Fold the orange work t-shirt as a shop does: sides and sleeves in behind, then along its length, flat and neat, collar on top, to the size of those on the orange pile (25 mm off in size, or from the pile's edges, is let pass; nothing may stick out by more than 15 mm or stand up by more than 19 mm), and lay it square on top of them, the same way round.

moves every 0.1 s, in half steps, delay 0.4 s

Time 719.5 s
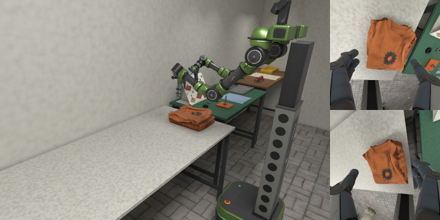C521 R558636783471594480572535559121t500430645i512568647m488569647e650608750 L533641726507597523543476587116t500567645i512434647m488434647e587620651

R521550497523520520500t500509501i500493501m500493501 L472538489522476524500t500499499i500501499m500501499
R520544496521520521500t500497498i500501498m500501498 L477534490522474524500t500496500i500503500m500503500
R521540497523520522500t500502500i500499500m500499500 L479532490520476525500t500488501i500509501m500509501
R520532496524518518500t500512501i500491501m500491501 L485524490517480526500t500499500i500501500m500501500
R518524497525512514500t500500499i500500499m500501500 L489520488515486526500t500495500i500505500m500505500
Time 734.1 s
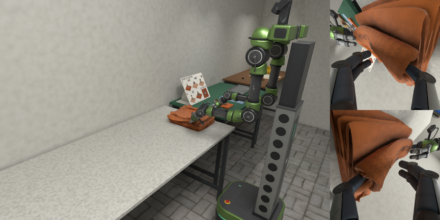C521 R594691743420542458505435424060t500461645i512538646m488538647e707642701 L566691708515543589426565481060t500539646i512462646m488462647e640642613

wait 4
L501498498502500501500t500498500i500503500m500503500
R502502501504500501500t500506500i500496500m500496500 L501500498503500505500t500495500i500504500m500504500
R502506504509502505500t500503500i500497500m500497500 L501502496505500510500t500497500i500503500m500503500
R505508504511502509500t500507500i500495500m500495500 L500506494506500511500t500494499i500505499m500505499
R505506504511502512500t500516497i500487498m500487498 L500506494508500512500t500486497i500511498m500511498
R504506501511500515500t500502500i500499500m500498500 L498506496511500515500t500497500i500502500m500502500
R504506501510500516500t500509498i500492499m500492499 L500506497513500516500t500490498i500508499m500508499
R504506501511500518500t500506499i500494500m500494499 L501508496513500516500t500483495i500514497m500514497
R504506501511500518500t500508499m500493499 L501506496513498516500t500483495i500514497m500514497
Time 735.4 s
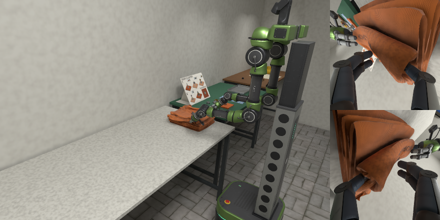C521 R594691744419542460506438422053t500465645i512535646m488535647e708642700 L566691708514541590424562483053t500535645i512465646m488465646e642642612

R504504501508500509500t500506499i500494499m500494499 L502504494508498509500t500491498i500509499m500509499
R504502501502502501500t500503500i500497500m500497500 L502502494502498501500t500499502i500503501m500503501
R506500500495502496500t500499501i500499501m500500501 L501500496497498495500t500504503i500499502m500498502
R506498500492502493500t500495502i500502501m500503501 L501498496495498490500t500509503i500494502m500494502
R506498500491502492500t500493502i500504501m500504501 L501498496494498489500t500512503i500492502m500491502
